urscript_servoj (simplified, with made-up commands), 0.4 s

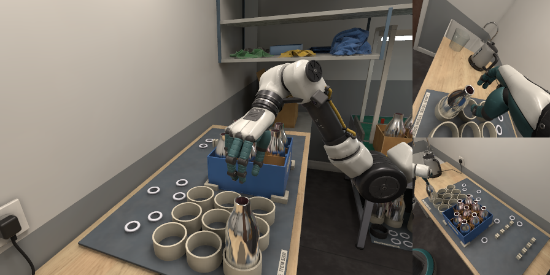R joints 48 6 100 45 -105 -26, 578 -134 1149, 15 19 -97, 59 77 24, 45, tips 15 17 124, 23 77 125, 6 78 126, -10 40 66, -21 39 60. Torso joints 405. Base. Camera 607 330 1409, 11 -93 -36, -99 -9 -5
servoj([0.8352, 0.0976, 1.7480, 0.7939, -1.8385, -0.4498])
rq_move(134)
set_thumb([0.015, 0.017, 0.124])
set_index([0.023, 0.077, 0.125])
set_middle([0.006, 0.078, 0.126])
set_ring([-0.010, 0.040, 0.066])
set_little([-0.021, 0.039, 0.060])
set_torso([0.405])
set_base([0.000, 0.000, 0.0000])

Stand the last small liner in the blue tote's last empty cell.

servoj([0.8208, -0.0072, 1.7038, 0.6808, -1.7969, -0.5020])
set_ring([-0.010, 0.040, 0.065])
set_little([-0.021, 0.039, 0.059])
set_base([0.000, 0.000, -0.0001])
